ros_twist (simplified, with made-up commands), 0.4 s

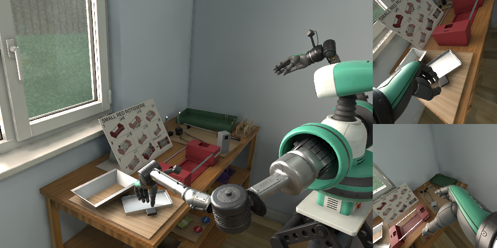R 402 -252 556, 49 57 -66, 73 -68 -3, 96, tips 15 -12 123, 21 106 124, 4 106 125, -13 107 122, -28 104 102. L 510 423 96, -6 -6 -100, -90 43 2, 16, tips 15 -32 124, 21 -62 125, 4 -62 125, -12 -63 122, -28 -65 109. Base. Camera -209 1012 789, 64 -68 -37, -71 -70 5

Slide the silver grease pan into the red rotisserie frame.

right_twist: {linear: {x: 0.000, y: 0.000, z: 0.000}, angular: {x: 0.00, y: 0.00, z: 0.00}}
right_gripper: {position: 0.096}
right_thumb: {thumb_x: 0.000, thumb_y: 0.000, thumb_z: 0.000}
right_index: {index_x: 0.000, index_y: 0.000, index_z: 0.000}
right_middle: {middle_x: 0.000, middle_y: 0.000, middle_z: 0.000}
right_ring: {ring_x: 0.000, ring_y: 0.000, ring_z: 0.000}
right_little: {little_x: 0.000, little_y: 0.000, little_z: 0.000}
left_twist: {linear: {x: 0.057, y: -0.038, z: -0.090}, angular: {x: 0.00, y: 0.00, z: 0.04}}
left_gripper: {position: 0.055}
left_thumb: {thumb_x: 0.000, thumb_y: 0.055, thumb_z: 0.000}
left_index: {index_x: 0.000, index_y: -0.055, index_z: 0.000}
left_middle: {middle_x: 0.000, middle_y: -0.050, middle_z: 0.000}
left_ring: {ring_x: 0.000, ring_y: -0.056, ring_z: 0.000}
left_little: {little_x: 0.000, little_y: -0.055, little_z: 0.000}
cmd_vel: {linear: {x: 0.000, y: 0.000}, angular: {z: 0.000}}
